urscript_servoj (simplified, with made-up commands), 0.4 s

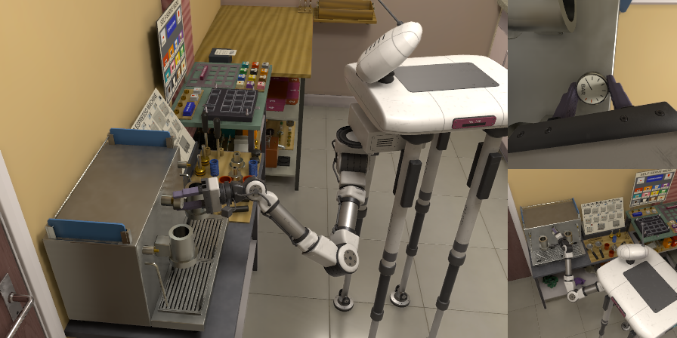R joints -74 61 54 117 142 54 -130, 835 211 305, 100 1 -7, 7 25 97, 47. Torso joints 481. Base. Camera 779 1365 1211, -12 -81 -57, -99 14 0
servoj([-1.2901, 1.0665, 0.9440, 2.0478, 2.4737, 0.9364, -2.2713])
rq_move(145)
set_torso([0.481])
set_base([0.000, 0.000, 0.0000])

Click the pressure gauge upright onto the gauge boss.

servoj([-1.2730, 1.0843, 0.9522, 2.0230, 2.4862, 0.9222, -2.2866])
rq_move(168)
set_torso([0.479])
